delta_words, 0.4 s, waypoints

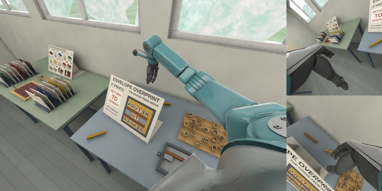R 41 405 570, -19 93 -32, 47 37 80, 32, tips 15 23 124, 23 70 125, 6 71 125. L -468 319 74, 0 100 0, 54 0 -84, 96, tips 15 12 123, 21 -106 124, 4 -106 125. Base. Head -33 43. Camera 699, 0 68 74, 100 0 0

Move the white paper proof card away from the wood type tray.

R left 79 up 20 away 18 tipnear 3 cw 6 tipleft 1 open 1t500500500 L right 0 tipaway 0 B500500500
